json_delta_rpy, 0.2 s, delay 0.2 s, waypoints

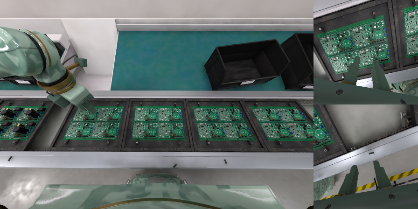R 248 -766 149, 0 0 -100, -15 -99 0, 34. L 401 244 174, 1 0 -100, -48 -88 0, 25. Base. Head 0 57. Camera 210 -1 497, 54 0 -84, 0 -100 0

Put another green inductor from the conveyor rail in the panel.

{"right": {"position": {"x": 0.2, "y": 0.9, "z": 0.0}, "rotation": {"roll": 0.1, "pitch": 0.0, "yaw": 0.1}}, "left": {"position": {"x": 0.6, "y": 0.8, "z": -0.6}, "rotation": {"roll": -0.6, "pitch": 0.1, "yaw": -0.4}}, "base": {"forward": -10.9, "left": -15.6, "turn_left": -0.1}}
